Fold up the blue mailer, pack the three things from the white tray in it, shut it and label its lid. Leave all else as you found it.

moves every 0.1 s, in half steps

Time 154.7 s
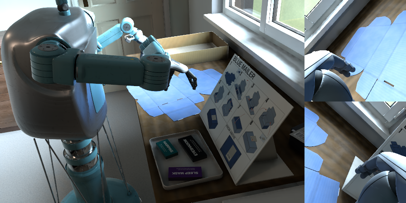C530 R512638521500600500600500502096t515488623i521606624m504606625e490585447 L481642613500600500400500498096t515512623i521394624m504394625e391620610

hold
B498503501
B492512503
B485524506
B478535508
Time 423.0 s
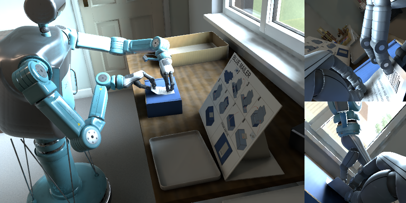C530 R482646542571570506570429506000t515542624i522553624m505553624e416660472 L501650542507596475476526594000t514456622i523451624m504451624e438621619

R506498500t500499500i500501500m500501500 Lt503486495
R506496500t500498500i500502500m500502500 Li497510496
R504496500t500498500i500503500m500503500
R500496500t500493500i500506500m500506500 Lt503486495
R494498498t500491500i500506501m500506501 Li497511495
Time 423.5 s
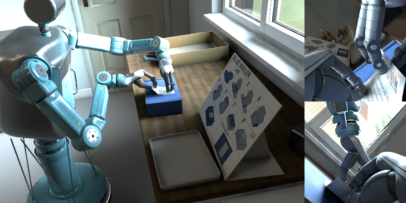C530 R483645542571570506570429506004t515538624i521557624m505558624e417660473 L501650542507596475476526594000t514454622i522450625m504451624e438621619

R486498497t500490500 Li497512495
R480500498i500503501
R476500498t500499500 Lt504486494i499514494
R474500498e494504498
R472498498
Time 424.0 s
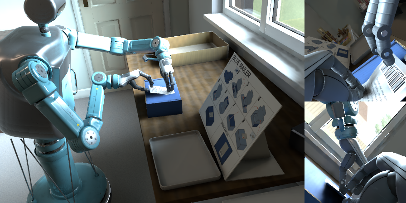C530 R477645542571570506570429506017t515530624i521562625m505562625e414661472 L501650542507596474476526594000t513454622i518448626m504450625e438621619

R476498498
R482500499
R490500499
hold
hold
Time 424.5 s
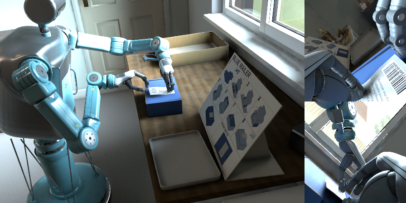C530 R473644542571570506570429506016t515531624i521562625m505562625e413662472 L501650542507596474476526594000t513454622i518448626m504450625e438621619

hold
hold
hold
R504502500
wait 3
R512498499505496510500
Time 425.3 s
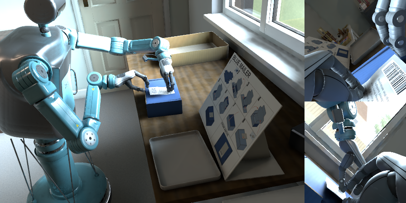C530 R473645542570571506571430506016t515531624i521562625m505562625e413662472 L501650542507596474476526594000t513454622i518448626m504450625e438621619

R526494500511492519500
R538492499512488525500
R544496499512488525500
R542506501509492515500e523484490
R532516502504496506500e513490489
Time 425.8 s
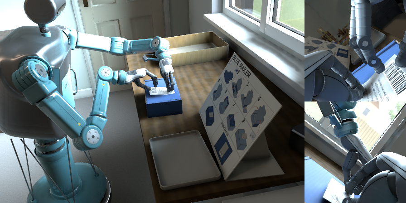C530 R481644542556581518581442506016t515531624i521562625m505562625e418659472 L501650542507596474476526594000t513454622i518448626m504450625e438621619

R518522499
R508524499
R504522500
R504516500
R508512501
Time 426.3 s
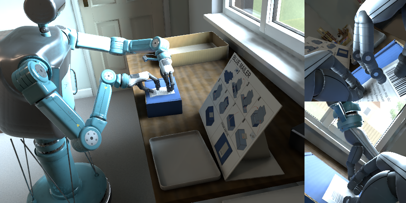C530 R484649542555581519582443507013t516534623i521562625m505562625e417659470 L501650542507596475476526594000t513454622i518448626m504450625e438621619

R514510501t500498501
R524508502t499497502
R530508500t499495502
R528506500
R520506502t498494501
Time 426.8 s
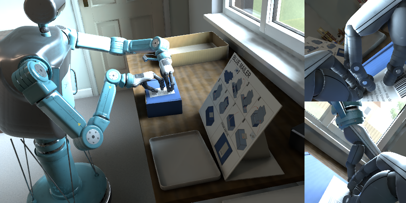C530 R489649543555581519582443507012t516534624i521562625m505562625e419658470 L501650542507596474476526594000t513454622i518448626m504450625e438621619

R512506501t498493501
hold
Rt498493502
hold
R502508498t498490502i500503500m500504500 L500508502m501506497
R500496498t498483501i500509500m500509500 L502498504t504497498i502505497m500498499
R496482496t498475500i500514500m500514500 L499484508t503516502i502486501m500484502
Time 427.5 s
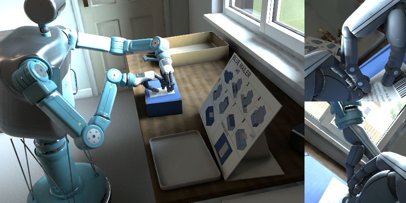C530 R490648543555581519582443507019t516531625i521565625m505565625e420658471 L501650542506597475476526594000t513455622i519448625m504449625e438621619

R498464480t498471499i500514501m499518500 L494466524t503527503i501476500m500472502e500480526
R501454456t499476497i500509500m499517499e516482469 L487456541t501529502i501473500m500479500
R516456423t500496499m499514499e513478439 L477460568i501480498m500486499
R528462398t501508500m498512500e504474416 L469466590i502490498
R529468390t501511501m500499501e495472407 L466470600t500503500i501497500
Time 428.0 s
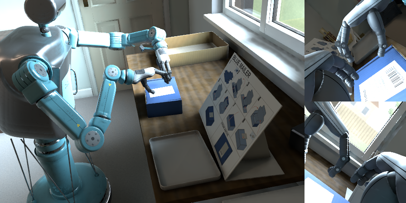C530 R492638528555581519582443507061t514507624i522579625m504586624e423654460 L497641556506597475476526594051t515485624i521417624m504422626e435617632

R527468388m500494501e489466407 L468470602i500503501
R527470390e483462406 L466472602i500505501
R526470394e479458412 L466472602
R521474413t500501500e479462430 L468470602i500502500
R515482437m500499500 L470472598
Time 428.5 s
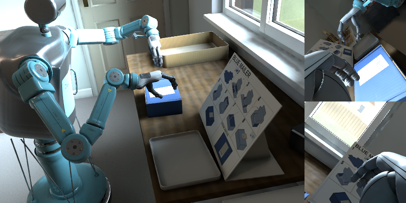C530 R498631502555581519582443507051t515514624i522579625m504580625e418644437 L489633580507597475476526594051t515486624i521420625m504421626e423614650

R509492467 L474478580
L482484557
L492492529
hold
hold
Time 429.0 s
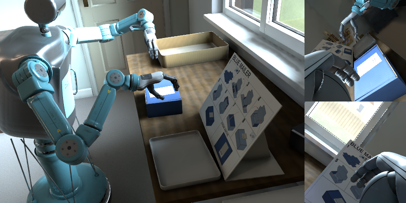C530 R500629496555581519582443507050t515514624i522579625m504579625e417642434 L484629596506597475476526594050t515486624i521421625m504421626e416613657

hold
L500500500
hold
hold
hold
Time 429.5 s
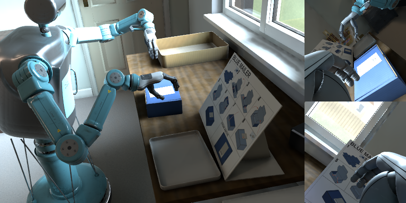C530 R500629496555581519582443507050t515514624i522579625m504579625e417642434 L484629596506597475476526594050t515486624i521421625m504421626e416613656

hold
hold
hold
hold
hold
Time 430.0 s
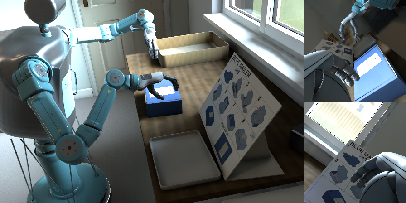C530 R500629496555581519582443507050t515514624i522579625m504579625e417642434 L484629596506597475476526594050t515486624i521421625m504421626e416613656

done
